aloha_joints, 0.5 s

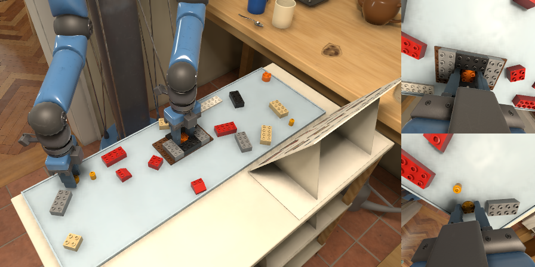R joints 37 -3 94 0 -90 -88, 348 -415 24, 0 0 -100, 78 -63 1, 31. L joints -43 17 69 0 -86 43, 417 -96 34, 0 0 -100, 0 -100 0, 37. Torso joints 784. Base. Camera 974 -502 804, -51 44 -74, 63 78 3
[-0.747, 0.305, 1.205, -0.001, -1.508, 0.746, 0.39, 0.641, -0.061, 1.633, -0.001, -1.566, -1.531, 0.33, 0.784, 0.000, 0.000, 0.000]

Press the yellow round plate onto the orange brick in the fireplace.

[-0.730, 0.281, 1.344, -0.001, -1.621, 0.729, 0.39, 0.561, -0.091, 1.799, 0.000, -1.709, -1.370, 0.26, 0.784, 0.000, 0.000, 0.000]
